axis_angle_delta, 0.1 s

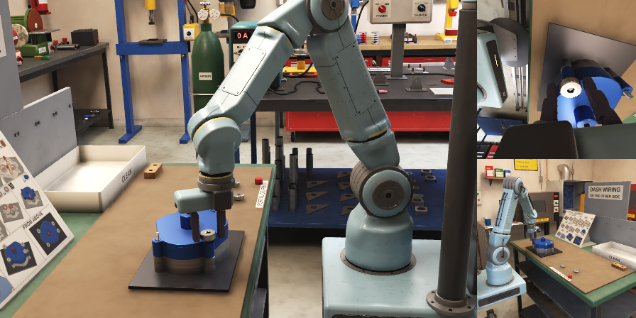R 385 217 102, 1 1 -100, 90 43 1, 37. Base. Camera 203 1221 563, 13 -95 -30, -99 -13 -3

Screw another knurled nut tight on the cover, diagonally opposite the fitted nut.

position: 0.6 -0.7 0.0; rotation: -0.02 0.00 1.00 25.5
base: 0.0 0.0 0.0
